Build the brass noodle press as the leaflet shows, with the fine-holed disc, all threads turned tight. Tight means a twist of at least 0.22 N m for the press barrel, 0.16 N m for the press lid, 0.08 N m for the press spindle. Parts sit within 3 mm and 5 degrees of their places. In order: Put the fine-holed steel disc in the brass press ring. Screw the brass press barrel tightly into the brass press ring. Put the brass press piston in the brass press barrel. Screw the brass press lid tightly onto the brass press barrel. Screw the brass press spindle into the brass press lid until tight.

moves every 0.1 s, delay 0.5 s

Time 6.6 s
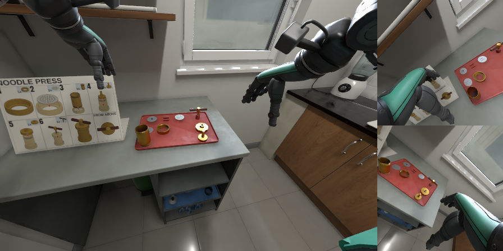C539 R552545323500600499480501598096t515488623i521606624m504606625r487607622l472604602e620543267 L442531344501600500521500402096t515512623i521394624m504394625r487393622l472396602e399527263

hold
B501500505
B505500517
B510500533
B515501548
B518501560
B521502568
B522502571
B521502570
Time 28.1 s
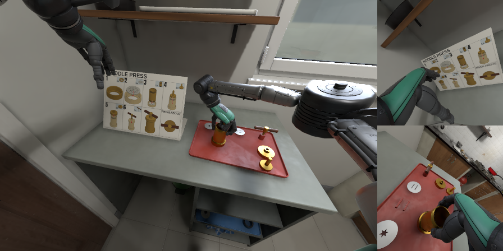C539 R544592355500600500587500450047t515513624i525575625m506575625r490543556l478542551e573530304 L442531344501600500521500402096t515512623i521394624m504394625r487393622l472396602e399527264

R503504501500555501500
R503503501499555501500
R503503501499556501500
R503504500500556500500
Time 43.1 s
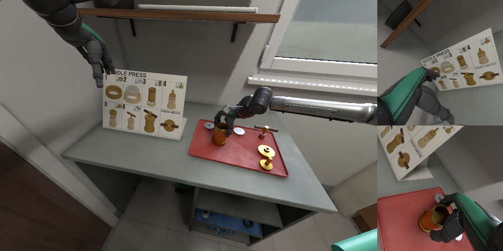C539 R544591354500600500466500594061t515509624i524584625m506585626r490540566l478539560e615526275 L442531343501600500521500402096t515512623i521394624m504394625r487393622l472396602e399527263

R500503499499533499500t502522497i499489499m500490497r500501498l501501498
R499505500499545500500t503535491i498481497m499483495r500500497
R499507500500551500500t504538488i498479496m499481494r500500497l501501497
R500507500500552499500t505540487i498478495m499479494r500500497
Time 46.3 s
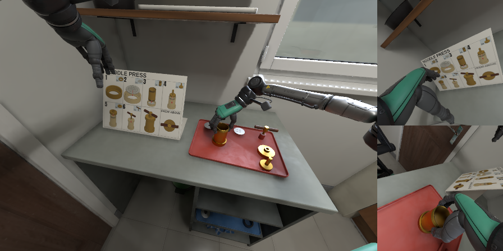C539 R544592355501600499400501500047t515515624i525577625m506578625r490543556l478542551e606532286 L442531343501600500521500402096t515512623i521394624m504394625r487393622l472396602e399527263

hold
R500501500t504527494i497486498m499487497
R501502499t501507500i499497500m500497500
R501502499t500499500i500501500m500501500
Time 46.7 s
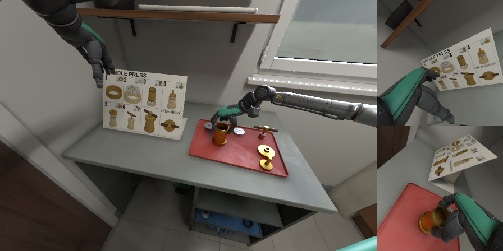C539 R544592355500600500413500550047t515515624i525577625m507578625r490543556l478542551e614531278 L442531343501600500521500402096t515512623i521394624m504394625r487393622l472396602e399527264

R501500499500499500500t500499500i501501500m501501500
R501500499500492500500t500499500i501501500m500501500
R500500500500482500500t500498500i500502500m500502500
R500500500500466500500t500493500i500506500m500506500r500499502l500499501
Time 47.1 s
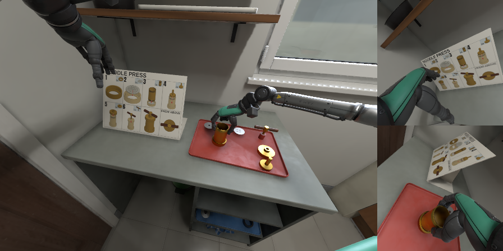C539 R544592355500600499414500551048t515515624i524578625m506578625r490543556l478542551e614531278 L442531343501600500521500402096t515512623i521394624m504394625r487393622l472396602e399527263

R500500500500453500500t500490500i499512500m500512499r500498505l501497503
R499499501501447501500t500492500i499509500m500509500r500499504l500499504
R499499501501446501500t500497500i499503500m500503500r500498506l500499503
R499500500500446501500r500499505l500501504
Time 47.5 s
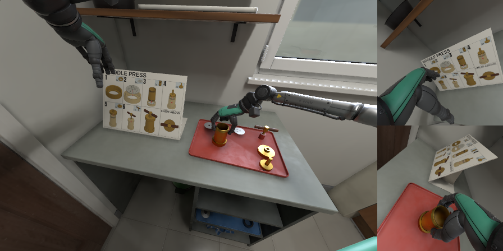C539 R544592354500600499410501544053t515513624i525580625m506581626r490543556l478542551e614531278 L442531343501600500521500402096t515512623i521394624m504394625r487393622l472396602e399527263

R499500500500446500500l501499504
R500500500501446500500r500500502l501499504
R500500500501446499500r500500502
R500501499501446499500
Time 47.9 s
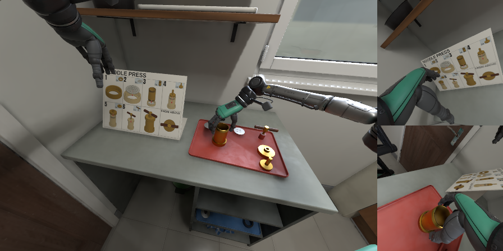C539 R544592354500600500402500479072t515504624i524591625m506591625r490542560l478540554e604533287 L442531343501600500521500402096t515512623i521394624m504394625r487393622l472396602e399527263

R499500499501446499500e459490511
R500500500501446499500e468481506
R501498501501446499500
R501499500501445499500
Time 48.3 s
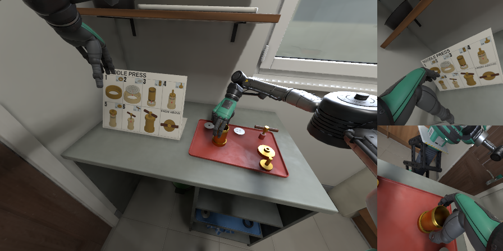C539 R544592354498600499446499416071t515504624i524590625m506590626r490540565l479539559e585535300 L442531343501600500521500402096t515512623i521394624m504394625r487393622l472396602e399527263

R501499500502445499500
R501499500502446500500e512479496
R500499500501447500500
R500499500501446500500
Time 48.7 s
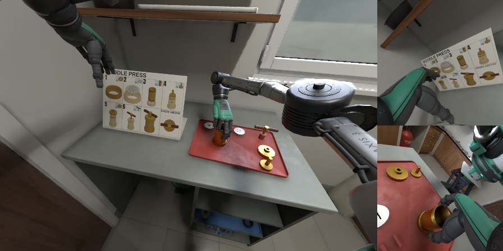C539 R544592354499600499521499402071t515504624i524590625m506590626r490540566l479539559e568531304 L442531343501600500521500402096t515512623i521394624m504394625r487393622l472396602e399527263

R500499500501446500500
R500499500501447500500
R500499500500447500500e531486484
R500499499500446500500
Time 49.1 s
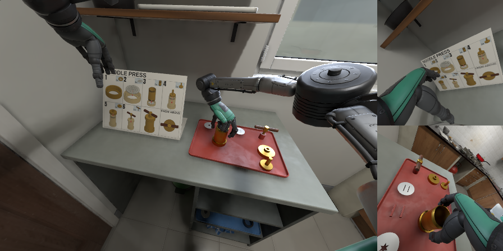C539 R544592354499600499585500447071t515504624i524590625m506590626r490540566l479539559e569524303 L442531343501600500521500402096t515512623i521394624m504394625r487393622l472396602e399527263

R500499499501446500500e545503478
R500499499501447501500
R500499500501449501500e543515474
R501499500501457500500e537519476
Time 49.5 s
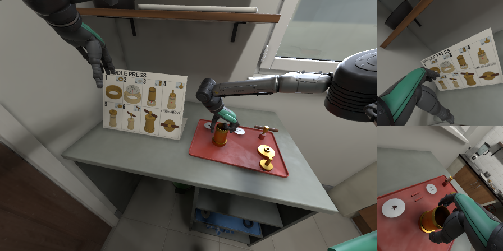C539 R544592354500600499597500523071t515504624i524590625m506590626r490540566l479539559e580517299 L442531343501600500521500402096t515512623i521394624m504394625r487393622l472396602e399527263

R501499500501469500500
R501500500500483500500
hold
hold
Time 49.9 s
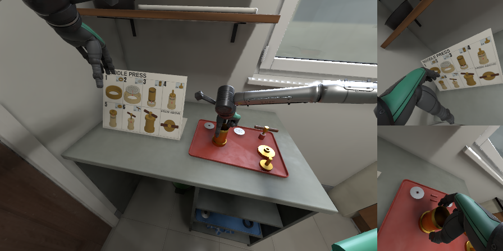C539 R543592354500600499553501585071t515504624i524590625m506590626r490540566l479539559e597517290 L442531343501600500521500402096t515512623i521394624m504394625r487393622l472396602e399527263

hold
Rt500504500i500497500m500497500
R501499500500502501500t500506500i500495500m500495500
R500499500500503501500m500495500
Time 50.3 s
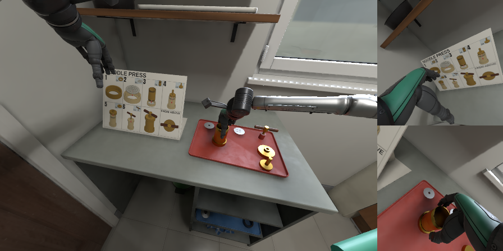C539 R544592354501600499516501599071t515504624i524590625m506590626r490540566l479539559e608522282 L442531343501600500521500402096t515512623i521394624m504394625r487393622l472396602e399527263

R500499500500503500500t500505500i500495500m500495500
R500500499500503500500t500505500i500495500m500495500
R500500499501504500500i500495500m500495500
R500500500500505500500t500504500i500495500m500495500
R500499500500510500500t500499500i500495500m500494500
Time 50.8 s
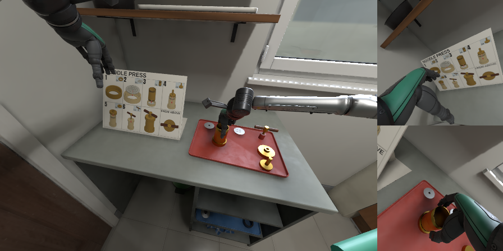C539 R544591354500600499517501599065t515507624i524587625m506587626r490540566l479539559e608522282 L442531343501600500521500402096t515512623i521394624m504394625r487393622l472396602e399527263

R500501500500518500500t500501500i500499500m500499500
R499503500499531500500t502516498i499494499m500493498r500500498l500500499
R499505499499542500500t503533493i498487498m500487496r500500497l501500497
R499506500499546500500t505542488i498482496m499482494
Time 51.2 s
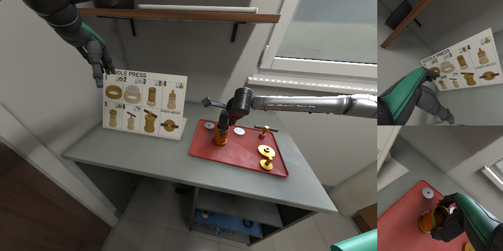C539 R544592354500600500522500598053t515512624i524581625m506581626r490540566l479539559e608522283 L442531343501600500521500402096t515512623i521394624m504394625r487393622l472396602e399527263

R500507500499547500500r500500497l501501497
R500507500499548500500t506541488i498479496m500479494r500500497l501500497
R500506500498548500500l500500498
R500506500498548500500r500500497l500500498
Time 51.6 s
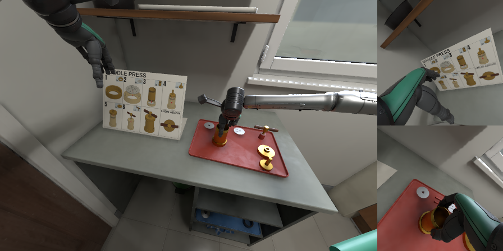C539 R544592354499600500547501588051t514512624i524578625m506578626r490540566l479539559e602521288 L442531343501600500521500402096t515512623i521394624m504394625r487393622l472396602e399527263

R500506500498548500500
R500506500498547500500r500501497l500501498
R500506500498546500500
R500506500499539501500
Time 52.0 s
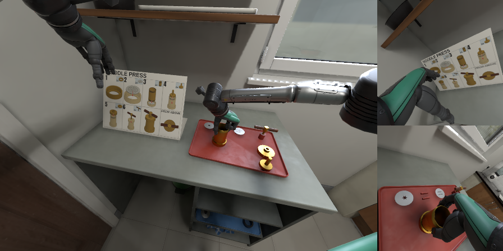C539 R544592355499600501592501539048t514515624i524578625m505578625r490540562l479539555e588522297 L442531343501600500521500402096t515512623i521394624m504394625r487393622l472396602e399527264

R499506500499530501500r500501498l500501499
R500506500499517500500
hold
R500506501500501501500m499480494r499501499l500501499
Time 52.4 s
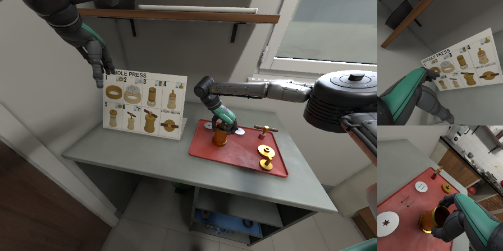C539 R544592355500600500596500471048t514515624i525578625m506578625r490540559l479540553e576527303 L442531343501600500521500402096t515512623i521394624m504394625r487393622l472396602e399527264

hold
hold
R499507500499500500500
R499511500499503500500
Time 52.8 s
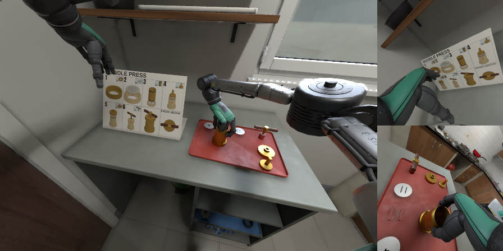C539 R544592354500600500574500433048t515515624i525578625m506578625r490542557l478541552e571530304 L442531343501600500521500402096t515512623i521394624m504394625r487393622l472396602e399527264

R500515500500507500500
R500514501500516501500
R500512501499524501500
R500511501499528501500
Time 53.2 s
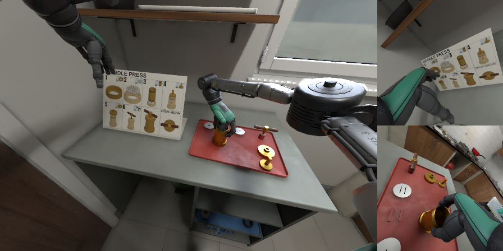C539 R544592355499600500573501432048t515515624i524578625m505578625r490543556l478542551e571530304 L442531343501600500521500402096t515512623i521394624m504394625r487393622l472396602e399527264

R500512501499530501500
R500512501500530501500
R500513501500530500500
R501512501499530500500
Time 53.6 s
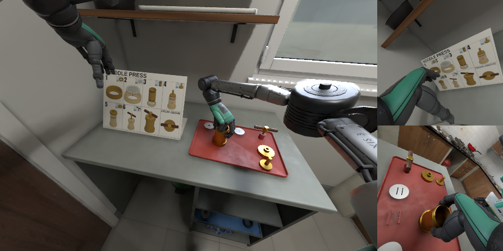C539 R544594355500600500564500423047t516515624i525578625m505577624r490543556l478542551e570532305 L442531343501600500521500402096t515512623i521394624m504394625r487393622l472396602e399527264

R501512501499530501500
R501512501500530501500
R501512501500530500500
R501512501500530500500
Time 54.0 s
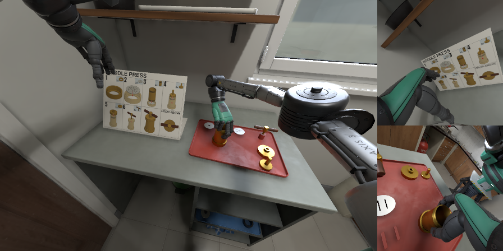C539 R544594355500600500527500404047t516515624i525578625m505577624r490543556l478542551e568534305 L442531343501600500521500402096t515512623i521394624m504394625r487393622l472396602e399527264

R501512501500530500500
R501512501500530500500
R502512501499531500500
R502513501499531501500
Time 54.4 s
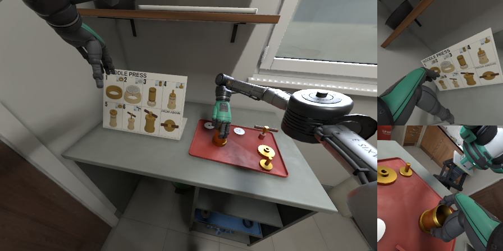C539 R544595354500600500484500401047t516515624i525577625m505576624r490543556l478542551e572536304 L442531343501600500521500402096t515512623i521394624m504394625r487393622l472396602e399527264

R502513501500530500500
R502513501500530500500
R501513501500529500500
R502514501499523500500
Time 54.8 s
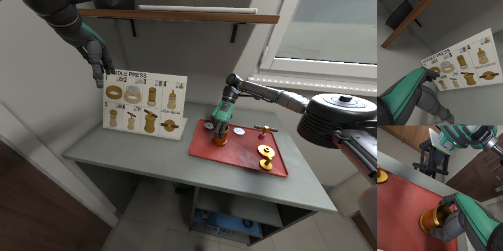C539 R543595355500600500445500417047t516514624i525577625m505576624r490543556l478542551e582537302 L442531343501600500521500402096t515512623i521394624m504394625r487393622l472396602e399527264

R502514501499516500500
R500501502500499500500
hold
hold
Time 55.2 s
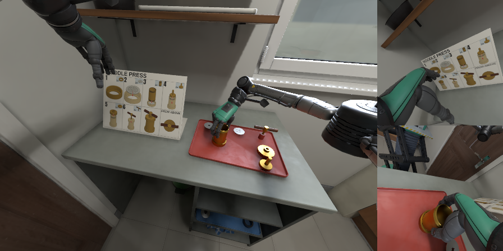C539 R543596355499600500415500448047t514514624i525577625m505576624r490543556l478542551e594538296 L442530343501600500521500402096t515512623i521394624m504394625r487393622l472396602e399527264

Rt503541487
hold
R501503501t502537490i497482496m501483495
R501502501t501517498i499492499m501492499
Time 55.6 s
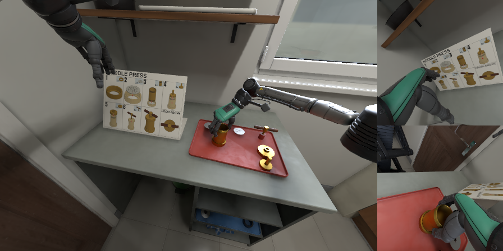C539 R543595355499600500406499465047t513514624i525577625m505577624r490543556l478542551e599537293 L442531343501600500521500402096t515512623i521394624m504394625r488393622l472396602e399527264

Rt501500500i501500500m500499500
R501501501t500499500i500501500m500501500
R501500501t500499500i500502500m500502500
Rt500499500i499502500m500502500
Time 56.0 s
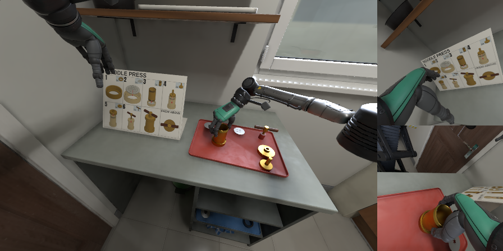C539 R543595354499600500407499462047t514514624i525577625m505577624r490543556l478542551e598537293 L442530343501600500521500402096t515512623i521394624m504394625r487393622l472396602e399527264

R501498500t500497500i500503500m500503500
R500493500t500492500i499509500m500510500r500500503l500498504
R500486500t500491500i499512500m501513500r500499504l500499503
R500478500t500494500i499507500m501508500r500498507l501498506
R500473499500500499500t500498500i499501500m501501500r500499504l501500503
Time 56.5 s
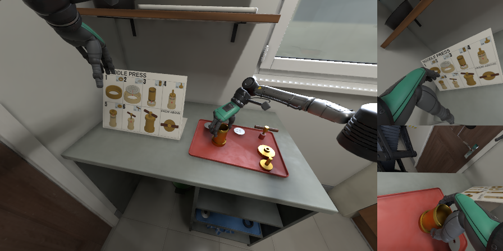C539 R543595354499600500407499462053t515512624i526580626m505579625r490543556l478542551e598537292 L442531343501600500521500402096t515512623i521394624m504394625r487393622l472396602e399527263

R500476499r500501503l500500503
R500483500t500501500r500500502l500500502
R500491500r500500502
hold
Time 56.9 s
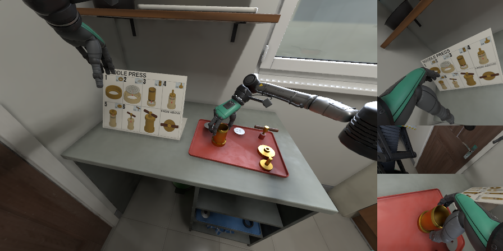C539 R543591354499600500407499462071t515504624i525590626m506590625r490542559l478540554e599536292 L442531343501600500521500402096t515512623i521394624m504394625r487393622l472396602e399527263

Rr500499501l501500501
Rr500499501
Rm500499500r500499501l501499501
R503497497t500506500i500495500m500493500
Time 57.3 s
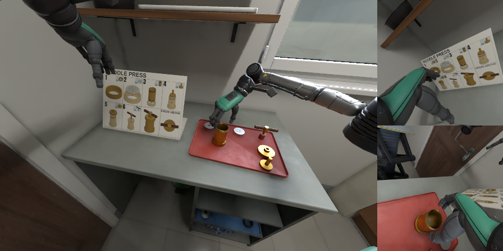C539 R543582355500600500407500462071t515504624i524590626m506590625r490541564l478540558e599533292 L442531343501600500521500402096t515512623i521394624m504394625r487393622l472396602e399527263

R508493494500499500500t500512500i500489500m500488500r500500501
R518493486500494500500t500512500i500489500m500488500
R528496477500488500500t500511500i500489500m500494500
R537500471500484500500t500503500i500495500m500495500
R540504469500482500500t500502500i500496500
R541507468500480499500m500499500
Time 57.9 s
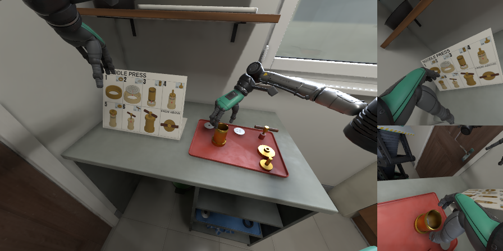C539 R544582354500600500407500462068t515505624i524589626m506588625r490540566l479539559e599533292 L442531343501600500521500402096t515512623i521394624m504394625r487393622l472396602e399527263

R541509468500480499500t501511498i499493499m500496499r500500498l500501499
R540511468499480499500t500502500i500499500m500499500r501500500l500501500
R540513468499481499500r500500501
R536514471499482500500r500500501l500500501
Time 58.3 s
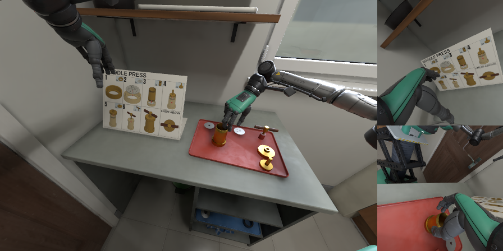C539 R554580346500600500414500449043t515518625i524575626m506576625r490540566l479539559e607533286 L442531343501600500521500402096t515512623i521394624m504394625r487393622l472396602e399527263

R532516475499485500500i500501500
R522516483499490499500
R512514491500495499500
R504508497
